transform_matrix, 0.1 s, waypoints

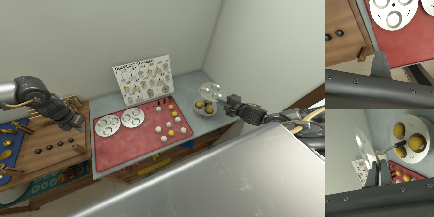R 406 -511 207, 88 -1 -48, -48 1 -88, 7. L 521 267 187, 0 0 -100, -50 -87 0, 0. Base. Head -22 54. Camera 118 -27 746, 54 -22 -81, -37 -93 0
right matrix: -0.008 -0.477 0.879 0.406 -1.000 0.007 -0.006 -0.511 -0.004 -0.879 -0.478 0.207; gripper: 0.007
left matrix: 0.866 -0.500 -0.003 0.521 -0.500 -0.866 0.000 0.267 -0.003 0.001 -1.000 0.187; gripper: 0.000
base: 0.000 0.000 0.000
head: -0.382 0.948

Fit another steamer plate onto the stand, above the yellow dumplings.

right matrix: 0.001 -0.453 0.891 0.406 -1.000 0.005 0.003 -0.510 -0.006 -0.891 -0.453 0.181; gripper: 0.000
left matrix: 0.866 -0.500 -0.003 0.521 -0.500 -0.866 0.000 0.267 -0.003 0.002 -1.000 0.187
head: -0.395 0.944
